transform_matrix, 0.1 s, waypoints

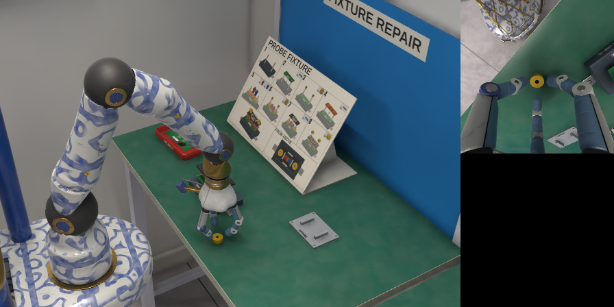R 395 -8 43, -1 1 -100, 92 40 0, 38, tips 0 -27 147, 24 13 147, -24 13 146. Base. Camera -8 -1093 1131, 30 75 -60, 93 -37 0
matrix: -0.399 0.917 -0.006 0.395 0.917 0.399 0.010 -0.008 0.012 -0.002 -1.000 0.043; gripper: 0.038; thumb: 0.000 -0.027 0.147; index: 0.024 0.013 0.147; middle: -0.024 0.013 0.146
base: 0.000 0.000 0.000

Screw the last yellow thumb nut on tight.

matrix: -0.395 0.918 -0.005 0.394 0.918 0.395 0.008 -0.008 0.009 -0.001 -1.000 0.043; gripper: 0.039; middle: -0.023 0.014 0.147
